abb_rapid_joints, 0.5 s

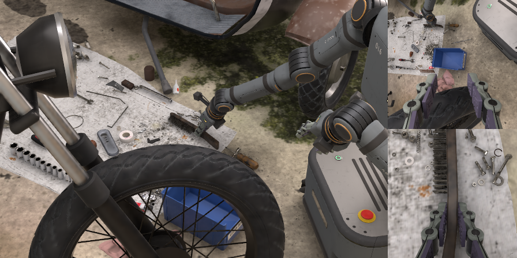R joints 22 25 27 4 -32 45, 481 -559 27, 28 -39 -88, -81 -59 0, 14. L joints 27 74 134 119 -85 102, 352 162 600, 8 -64 -77, -71 50 -49, 45. Torso joints 148. Camera 784 1182 1576, -12 -74 -66, -99 17 -1
T_ROB_R: MoveAbsJ [22.5,25.1,27.2,4.4,-31.5,44.8], vmax, fine, tool0;
T_ROB_R: g_MoveTo 14.5;
T_ROB_L: MoveAbsJ [27.2,74.0,134.3,119.3,-84.8,102.2], vmax, fine, tool0;
T_ROB_L: g_MoveTo 45.4;
Set_torso [148.2];

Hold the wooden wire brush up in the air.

T_ROB_R: MoveAbsJ [13.8,27.7,45.4,7.2,-41.9,46.9], vmax, fine, tool0;
T_ROB_R: g_MoveTo 0.3;
T_ROB_L: MoveAbsJ [29.3,58.2,131.6,108.3,-92.8,108.0], vmax, fine, tool0;
